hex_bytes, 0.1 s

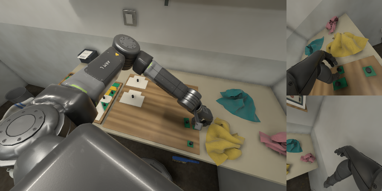R 583 -20 -28, 0 100 0, 89 0 45, 96, tips 15 -12 123, 21 106 124, 4 106 125, -13 107 122, -28 104 102. L 283 549 240, 0 100 0, -100 0 1, 26, tips 15 -26 125, 24 -67 125, 6 -68 125, -10 -40 66, -22 -39 60. Base. Head 33 52. Camera 602, 0 79 61, 100 0 0

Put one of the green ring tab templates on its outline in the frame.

8008008008008008000008008008008008008008008008008008008008008008008017FE854800800800D208007E680080081480780081A807800800800800800800800800800800800
